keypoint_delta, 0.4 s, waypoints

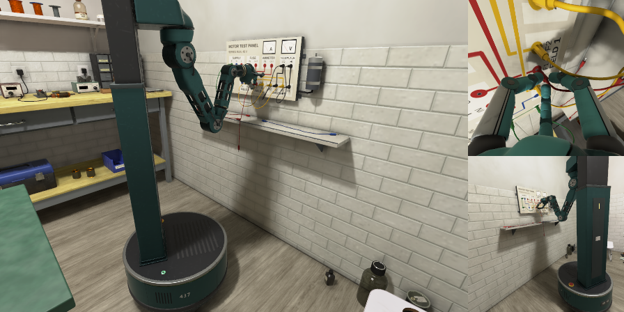R 106 123 1432, 34 52 78, -71 69 -15, 13, tips 0 -14 153, 12 7 153, -13 8 153. Base. Camera 1133, 0 37 93, 100 -1 0

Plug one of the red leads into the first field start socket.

R501499500491509499508492502t500504499i493496500m506496500 B500500500
